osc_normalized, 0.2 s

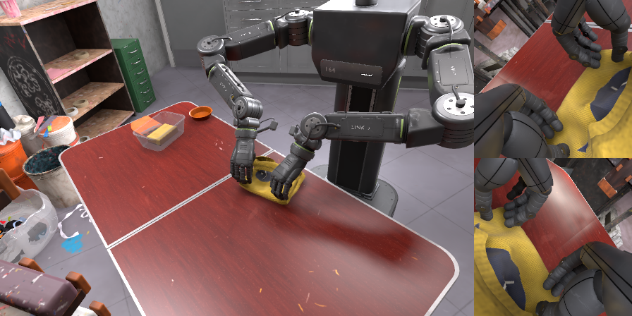R 532 -129 28, 1 0 -100, 93 38 1, 14, tips 12 26 105, 17 52 105, 4 53 105, -11 53 102, -23 55 92. L 531 -17 28, 2 0 -100, -93 38 -2, 14, tips 12 -26 104, 18 -52 105, 3 -53 105, -11 -54 102, -23 -55 92. Base. Camera 1064 292 619, -60 -52 -60, -59 80 -10

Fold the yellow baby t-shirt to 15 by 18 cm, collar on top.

[-0.004, -0.003, -0.009, 0.000, 0.000, 0.000, 0.66, 0.000, 0.000, 0.000, 0.000, 0.000, 0.000, 0.000, 0.000, 0.000, 0.000, 0.000, 0.000, 0.000, 0.000, 0.000, 0.000, 0.000, 0.000, 0.000, 0.000, 0.000, 0.65, 0.000, 0.000, 0.000, 0.000, 0.000, 0.000, 0.000, 0.001, 0.006, 0.000, 0.000, 0.000, 0.000, 0.000, 0.000, 0.000, 0.000, 0.000]
